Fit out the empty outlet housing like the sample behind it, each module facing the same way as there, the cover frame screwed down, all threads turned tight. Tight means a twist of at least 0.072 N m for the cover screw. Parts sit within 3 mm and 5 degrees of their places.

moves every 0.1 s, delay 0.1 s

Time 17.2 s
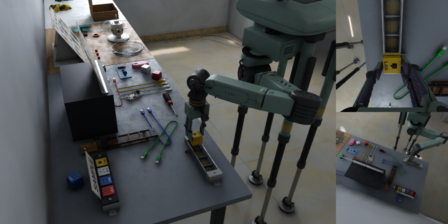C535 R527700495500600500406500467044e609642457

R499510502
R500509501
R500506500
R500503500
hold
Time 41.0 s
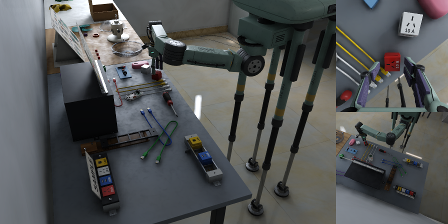C535 R482705648500600500542500591061e506640561

R500505500
hold
hold
hold
hold
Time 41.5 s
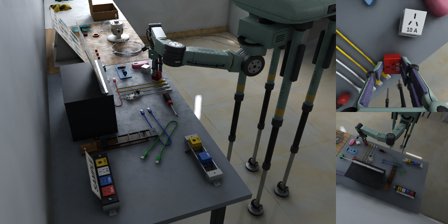C535 R482707648500600500542500591041e506641561

hold
R500500500500500500495
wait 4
R500489500
R500478500
R501470498501500502500
R502465494503501506500
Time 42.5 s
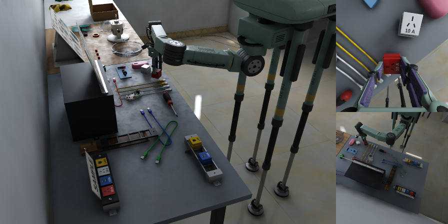C535 R482702648500600500542500591041e506639561

R504462480509503517500
R507463465514504528500e529481427
R512467451514505533500
R515473446510505530500
R518480442501505519500
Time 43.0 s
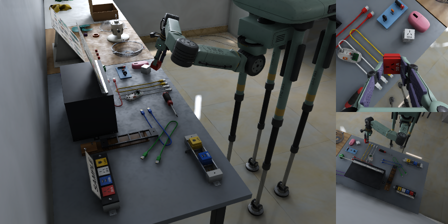C535 R486682631459589520547502588041e525628525

R519485439493505507500
R518489438488504500500
R518490436487504498500
R519492436486505496500
R520494435486505494500e549507470
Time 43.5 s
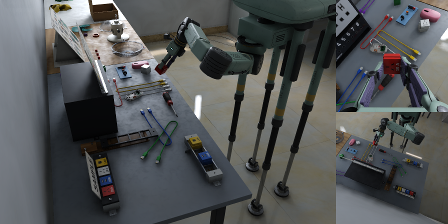C535 R496674598451586512554520582041e552626502

R519496435486505493500e548510474
R519497436487505493500e548512478
R520497436487506493500e549514481
R520498436487506493500
R519500435488506494500
